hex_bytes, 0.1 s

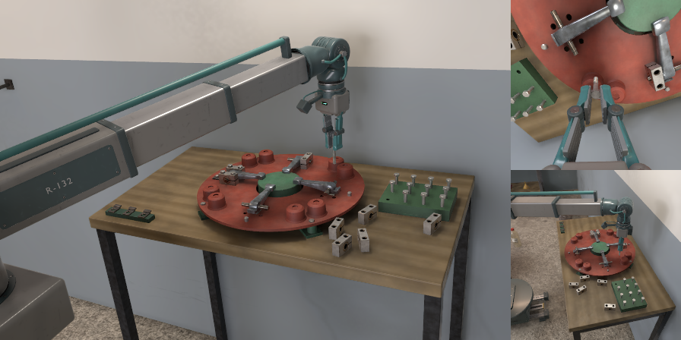R 149 515 1280, 0 100 -1, -65 1 76, 12. Camera 1468, -4 41 91, 100 9 0

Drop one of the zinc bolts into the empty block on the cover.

7BE90B80180480071EFFF
